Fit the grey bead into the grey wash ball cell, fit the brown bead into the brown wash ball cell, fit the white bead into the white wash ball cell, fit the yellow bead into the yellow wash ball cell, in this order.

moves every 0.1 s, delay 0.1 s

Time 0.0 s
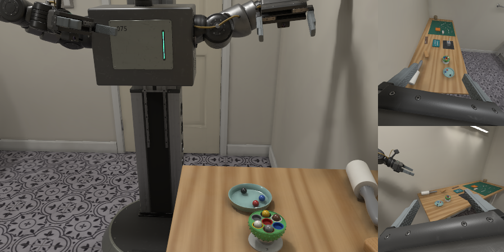C524 R445530473582507443446475420110e326509521 L560535463491550414402512518110e612504564

hold
L503503500501501503500
L508507499502504507495
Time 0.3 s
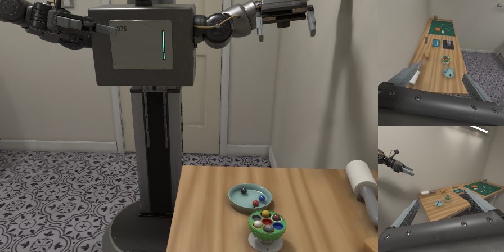C524 R445530473582507443446475420110e326509521 L560535463491550414402512518110e612504564

L514513496503505509500
L517520493504505510500e516554491
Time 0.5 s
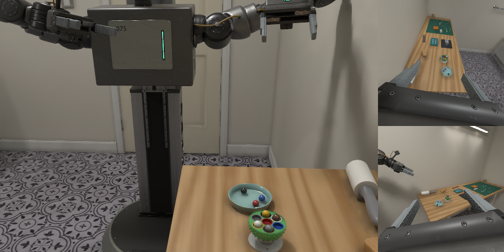C524 R445530474582507443446475420110e326509521 L562537463484551415402505521105e615511563

L517523491505505509500e510539500
L516525487505505509492
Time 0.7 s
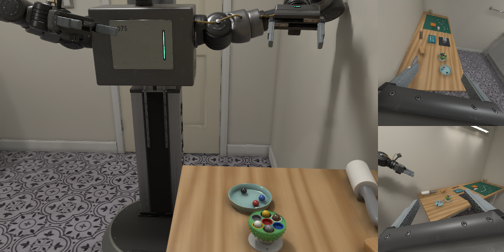C524 R445530473582507443446475420110e326509521 L566541461477552418403497525105e619523561

L517530479506505509500
L515535469507504508493
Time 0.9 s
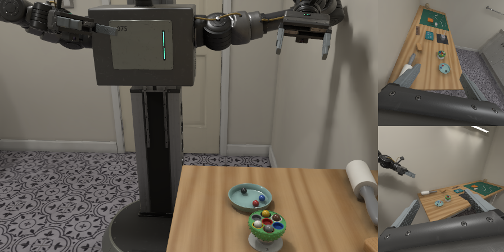C524 R445530473582507443446475420110e326509521 L569545459472553420404492528097e620529562

L510536460507502506500
L502533454507501504492
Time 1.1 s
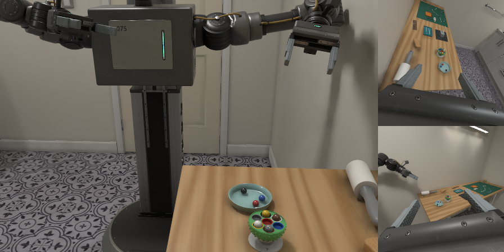C524 R445530474582507443446475420110e326509521 L572554451465556425406483531090e621532559

L494528452507499501500e489552425
L487524452507498499493
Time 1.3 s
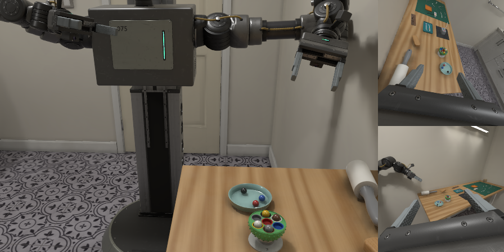C524 R445530473582507443446475420110e326509521 L573561441463558428407479530082e620542546

L482519453506497497500e475522431
L479519454506495495492e474506441
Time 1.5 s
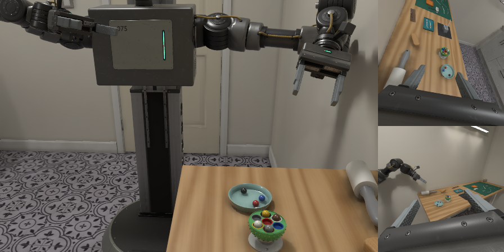C524 R445530473582507443446475420110e326509521 L569566430464562430407478528075e616551530

L477517454506494494500e473493447
L476516454506493494500e471485450
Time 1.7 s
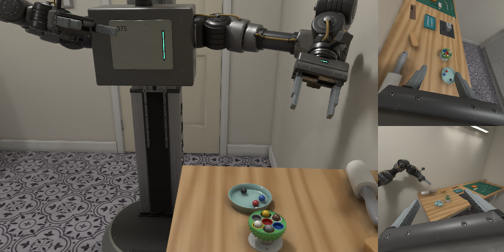C524 R445530473582507443446475420110e326509521 L565570421469567432405480524067e611553518

L475516455505492493500e469482454
Re500500500 L473517457505492492500e465479456
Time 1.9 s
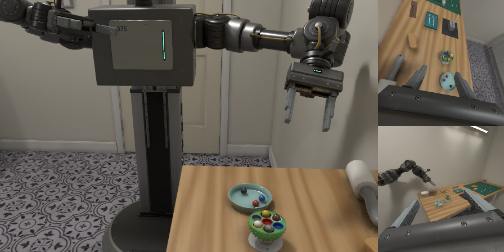C524 R445530473582507443446475420110e326509521 L560574411475571434403483519067e604550507

L472518458505492492500e460478456
L473519459505491493500
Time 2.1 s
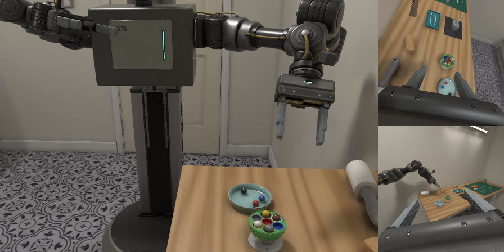C524 R445530473582507443446475420110e326509521 L553578402482575436402488514067e597546497

L472522461505491493500
L473525466505492494500
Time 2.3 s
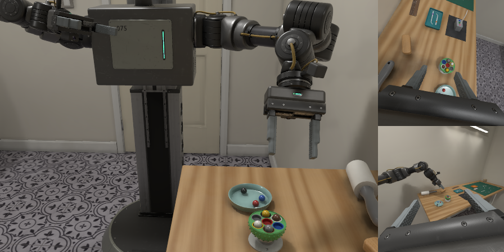C524 R445530473582507443446475420110e326509521 L548582393489578439401492507067e588542488

L476526474505493495500
L481525481505493496500
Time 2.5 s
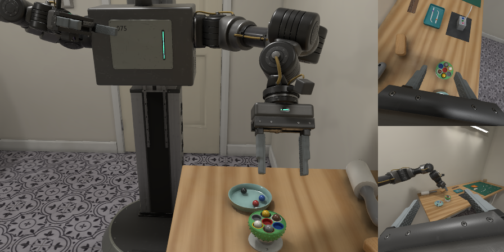C524 R445530473582507443446475420110e326509521 L542588387496581441400496502067e577542480

L487520489504494497500
L492515494503496498500
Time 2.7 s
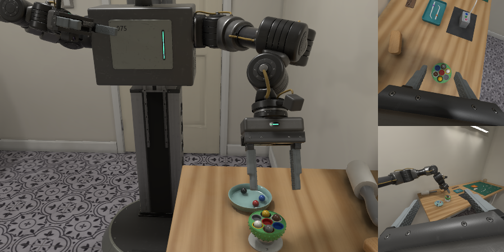C524 R445530473582507443446475420110e326509521 L538593383501583445400499498067e568542475

L496509498
L499504499
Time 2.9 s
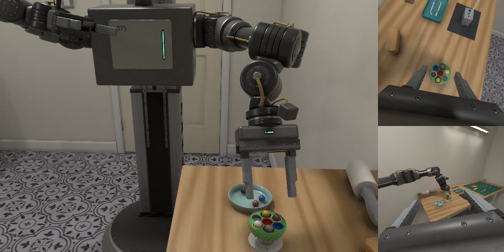C524 R445530473582507443446475420110e326509521 L537596382503584446400500495067e563543473

hold
L500500500
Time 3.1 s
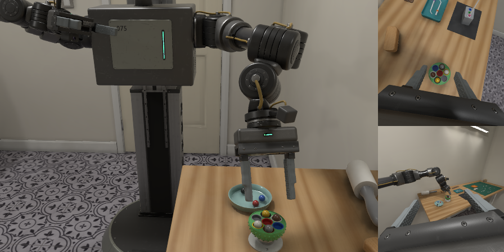C524 R445530473582507443446475420110e326509521 L537596382503584446400500495067e562543473

hold
hold
hold
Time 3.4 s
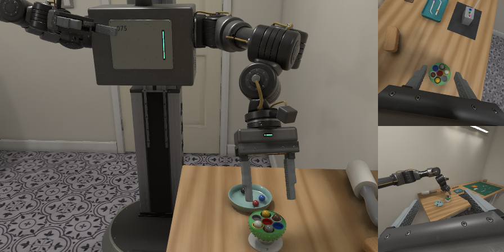C524 R445530473582507443446475420110e326509521 L537596382503584446400500495067e562543473

L500500499500500500460
L500501496500500500460
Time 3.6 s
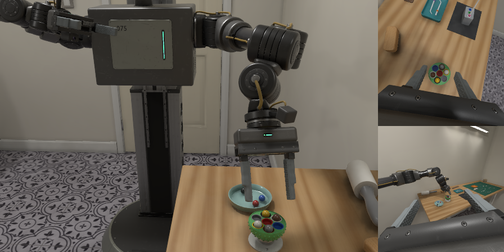C524 R445530473582507443446475420110e326509521 L537596382503584446400500495067e562543473

L499504492500500501460
L498507488501500501460
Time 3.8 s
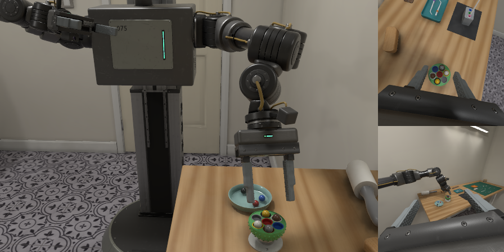C524 R445530473582507443446475420110e326509521 L537597381503584446400500495055e561543473

L498510487
L498511488
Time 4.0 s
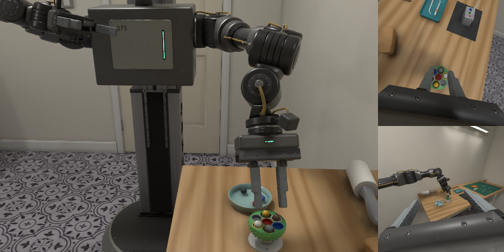C524 R445530473582507443446475420110e326509521 L537598379502585447400500495033e558543471

L499513492
L499512496
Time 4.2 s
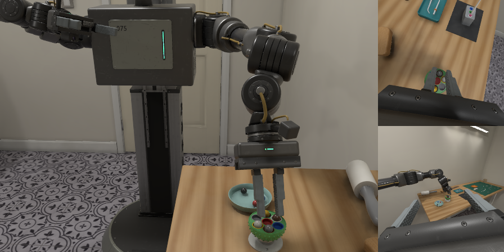C524 R445530473582507443446475420110e326509521 L536601376502585447400500495022e554544470

L500511498
L500510500
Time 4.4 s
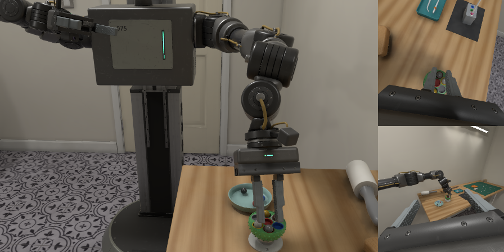C524 R445530473582507443446475420110e326509521 L536604375502585447400500495022e553545470

L500508500
L500505500
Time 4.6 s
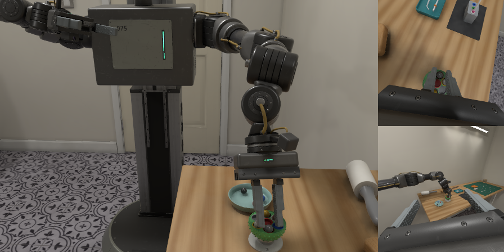C524 R445530473582507443446475420110e326509521 L536606375502585447400500495022e553547470

hold
hold
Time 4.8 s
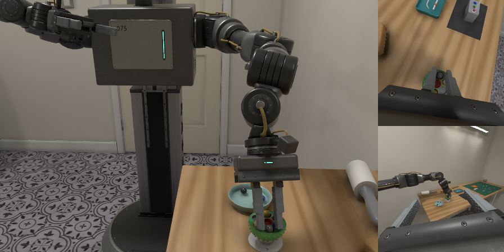C524 R445530473582507443446475420110e326509521 L536607375502585447400500495022e553547470

L500500500500500500478
hold
hold
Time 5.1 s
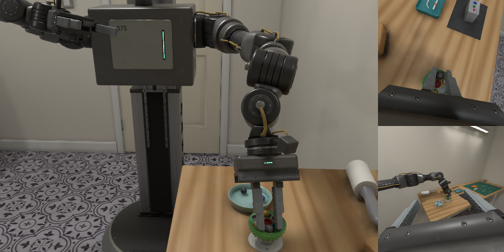C524 R445530473582507443446475420110e326509521 L536607375502585447400500495022e553547470

hold
hold
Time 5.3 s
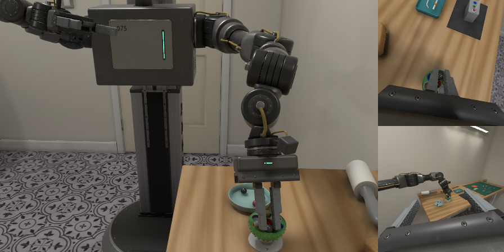C524 R445530473582507443446475420110e326509521 L536607375502585447400500495014e553547470

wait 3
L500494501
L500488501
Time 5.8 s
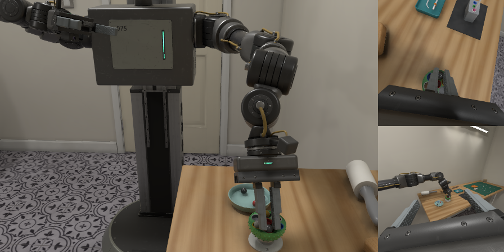C524 R445530473582507443446475420110e326509521 L536607375502585447400500495014e553547470

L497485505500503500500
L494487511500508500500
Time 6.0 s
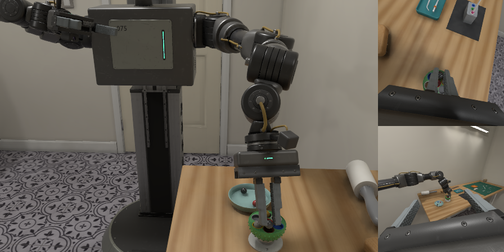C524 R445530473582507443446475420110e326509521 L536604375502585447400500496014e553546470

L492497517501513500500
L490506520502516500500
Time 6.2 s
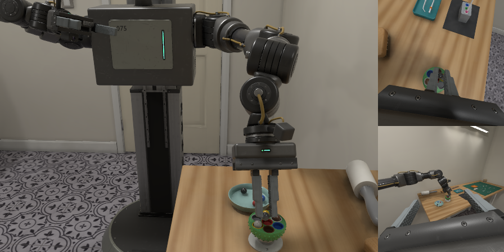C524 R445530473582507443446475420110e326509521 L534602377500585447400500500014e556545471

L492510515501512500500
L496506508501507500500
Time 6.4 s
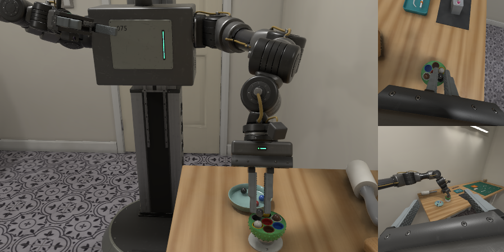C524 R445530473582507443446475420110e326509521 L532603382493585448401500514014e561546473

L498503503
hold
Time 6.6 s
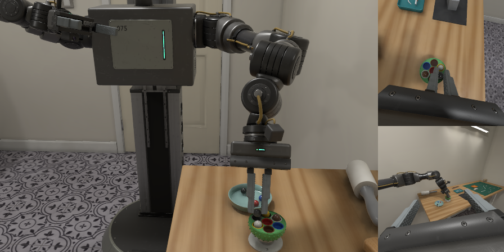C524 R445530473582507443446475420110e326509521 L531604383491585449402500518014e563548473

L500500501
hold
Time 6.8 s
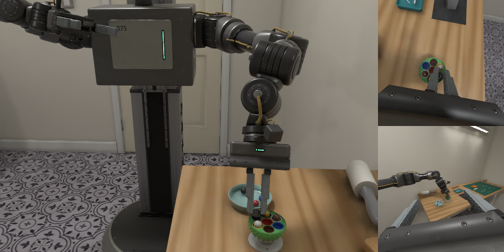C524 R445530473582507443446475420110e326509521 L531604383491586449402500518014e563548473

hold
L500503500
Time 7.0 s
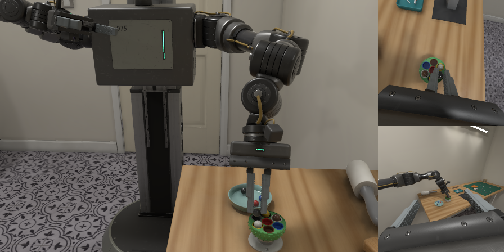C524 R445530473582507443446475420110e326509521 L531604383491586449402500518014e563548474

L499506500499500500500
L499506500
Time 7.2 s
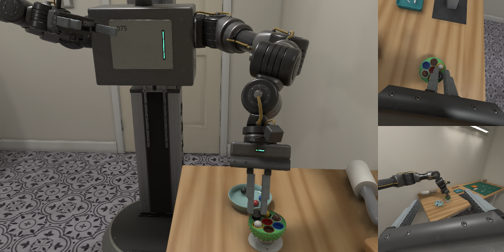C524 R445530473582507443446475420110e326509521 L531605383491586449402500518014e563548474

L500504500500500501515
L500502500500500501505
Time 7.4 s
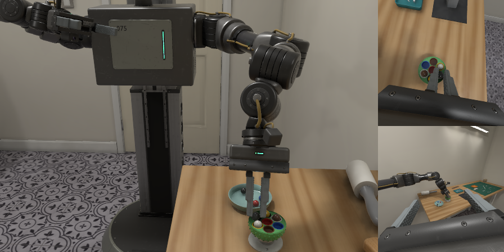C524 R445530473582507443446475420110e326509521 L531606383491585449402500518014e564549474

L500500500
hold
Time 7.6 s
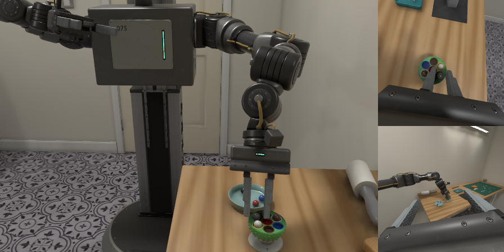C524 R445530473582507443446475420110e326509521 L531607384490585449402499518019e564549474

hold
hold
L500495500
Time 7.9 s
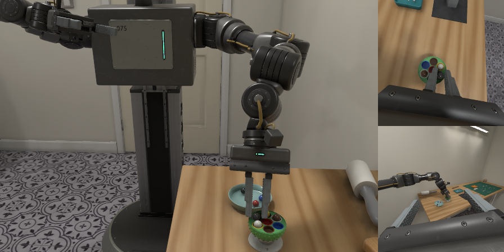C524 R445530473582507443446475420110e326509521 L531607383490585449402499518019e564549474

L500490500500500500504
L503488500500498500500
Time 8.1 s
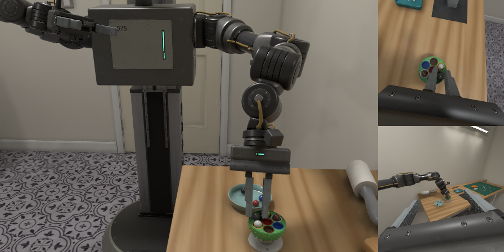C524 R445530473582507443446475420110e326509521 L531606383490585449402499518019e564549474

L507489500500494500500
L513493499500489500500
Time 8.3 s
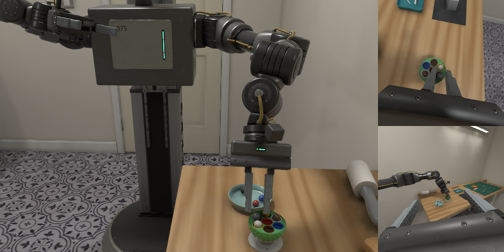C524 R445530473582507443446475420110e326509521 L532604383491585448401499517023e564548474

L518497498500486500500
L518502499500487500500
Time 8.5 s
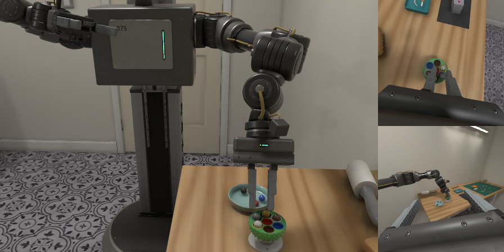C524 R445530473582507443446475420110e326509521 L534602383494585448400499510023e564547474

L515504499500489499500
L510504500500492499500
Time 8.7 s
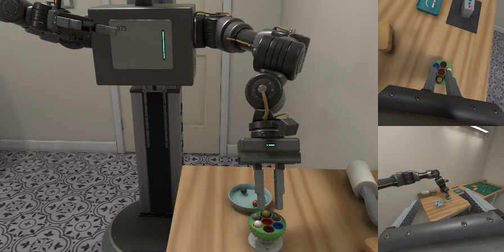C524 R445530473582507443446475420110e326509521 L538602383499585448400499500023e564547474

L505502500500496500500
L502501500500498500500
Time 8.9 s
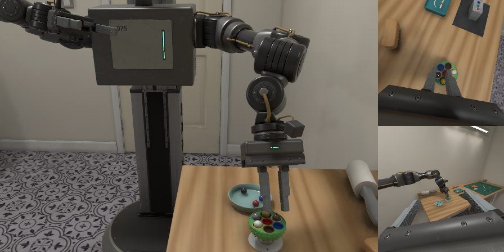C524 R445530473582507443446475420110e326509521 L541603383503585448400500493023e564547474

hold
hold
